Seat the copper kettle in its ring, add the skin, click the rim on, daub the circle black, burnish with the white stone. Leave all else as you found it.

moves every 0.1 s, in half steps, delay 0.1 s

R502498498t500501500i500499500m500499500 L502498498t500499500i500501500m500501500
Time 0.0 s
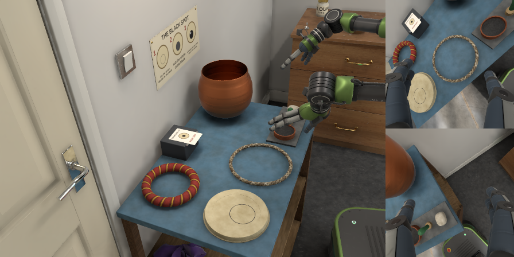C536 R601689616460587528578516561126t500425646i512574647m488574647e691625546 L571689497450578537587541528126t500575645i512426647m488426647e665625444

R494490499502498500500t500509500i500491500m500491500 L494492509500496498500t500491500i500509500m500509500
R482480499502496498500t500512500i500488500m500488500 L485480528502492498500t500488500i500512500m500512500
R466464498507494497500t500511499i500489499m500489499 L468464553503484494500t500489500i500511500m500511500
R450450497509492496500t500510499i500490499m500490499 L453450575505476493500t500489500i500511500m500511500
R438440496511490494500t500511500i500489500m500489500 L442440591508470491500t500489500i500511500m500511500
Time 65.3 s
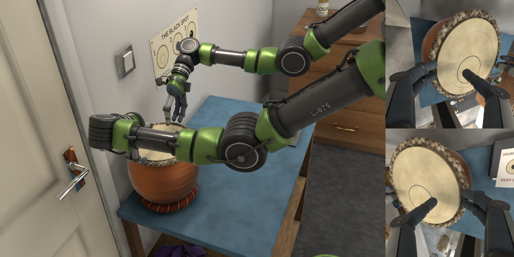C536 R473676503479592466537540584046t500468646i512531646m488531646e574628507 L454674463513591539541459582046t500532645i512469647m488469646e524626402

R502526498 L506530501
R502532498m500501501 L506536503
R501536496m500502502 L506540503i500497501m500496502
R501532496i500502501 Lm500494503
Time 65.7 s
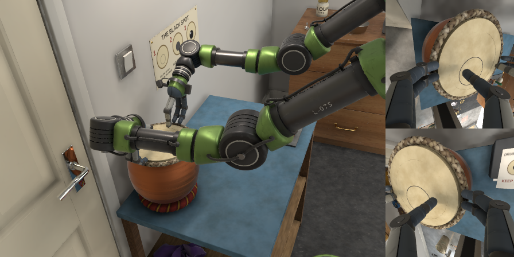C536 R473678503478591466537540584043t500468646i512529645m488528645e573627507 L454675462512592538541460582042t500532645i512473645m488474644e523624403

Rm500505503 Li500494503m500492504
Ri500505502m500507504 Li500492503m500490504
Ri500507503m500509504 Li500490503m500488505
Ri500508503m500510505 Li500489503m500486505
Ri500509503m500512505 Li500488504m500484506
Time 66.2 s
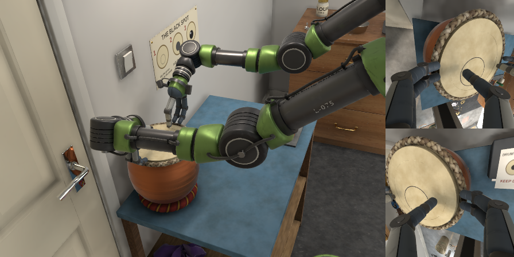C536 R474678503478592467537539584041t500468646i512526645m488525644e572626508 L454676462511592538541461583040t500532645i512475645m488476644e522623403

Ri500510503m500513505 Li500487504m500483506
Ri500511503m500514505 Li500486504m500482506
R500518492i500511503m500515505 L505522505i500485503m500481505
R499492494i500512503m500516505 L504492501i500484503m500480505
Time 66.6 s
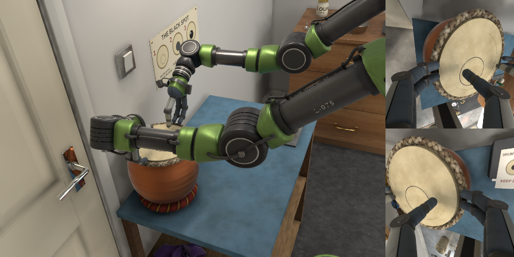C536 R474678503478592467537539584042t500468646i512527646m488526645e572626508 L454675462511592538541461582041t500532645i512473646m488474645e522623403

R504474501i500512502m500516504 L500474490i500484503m500479505
R514478521m500516503 L491476470m500480504
R522492537 L484490454i500489501m500482502
R524516533i500497499m500503500 L490516457i500496500
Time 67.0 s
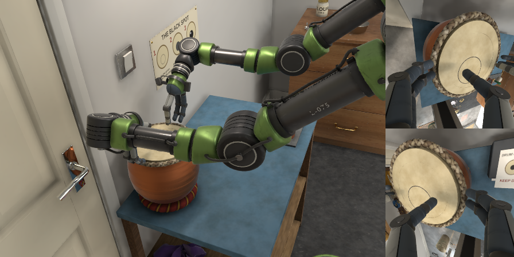C536 R474676505479591466537540584054t500468646i512538648m488540649e573627507 L453673461513592538541460582055t500532645i512460649m488461650e523625403

R517532519i500493499m500492498 L499532473i500507499m500506498
R507536497i500493499m500489498 L507536497i500510498m500513497
R497530483m500492498 L513530517i500509498m500513497
R490516476 L513518527i500505499
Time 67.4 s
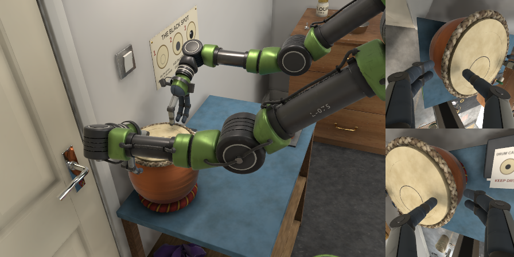C536 R476680507478591465537541583048t500468646i512532647m488534648e575628509 L452677457513591539541459582051t500532645i512465647m488464648e522624400

R490504476m500498499 L514504525
R495492483 L512492514
R500486490 L509486508m500501500
R503486496 L507486505i500503500
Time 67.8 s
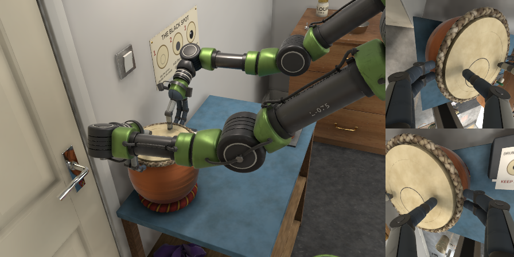C536 R474681504478591465537540584048t500468646i512532647m488533647e574628508 L453678460513591539540460582049t500532645i512466647m488466647e523625402

Ri500498499 Li500505499m500504499
Ri500497499m500496500 Li500506499
Ri500496499m500495499 Li500508498m500506499
hold
Ri500496499m500494499 Li500509498m500507499
R504496501m500494499 L504496501i500509498m500508499
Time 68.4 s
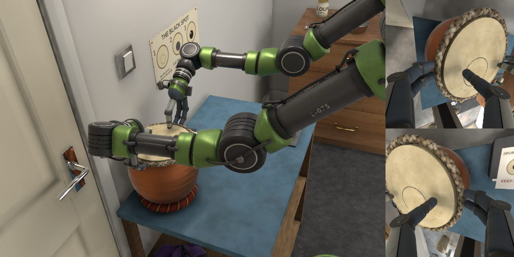C536 R474680504479591465537540584048t500468646i512533647m488534647e574628507 L453677460513591539540460582050t500532645i512465647m488466647e523625402

R508498510i500495499m500493499 L500496492i500510498
R511498516 L497498485i500510499m500508499
R514500523m500493499 L494498479i500510499m500508499
R514492523t500502500i500499500m500498500 L494490479t500499500i500503500m500503500
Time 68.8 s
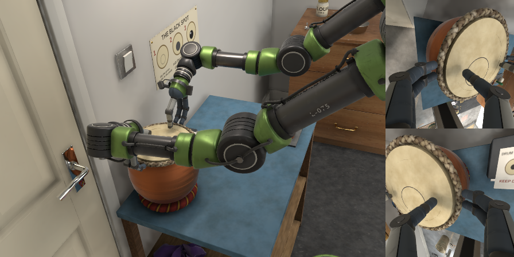C536 R475680505478591465537541584044t500468646i512529646m488529646e574628508 L453677459513591539541459582044t500532645i512471646m488471646e523625401

R513472519t500511498i500494499m500495499 L495468483t500494499i500501500m500502500
R523458519502502500500t500502500i500500501m500501501 L499452486500500502500t500492499i500501500m500503500
R553466530507506503500 L503448482499500508500t500499501i500498501m500499501
R588486543511512506500t500497501i500502501 L506458477497498514500t500502501
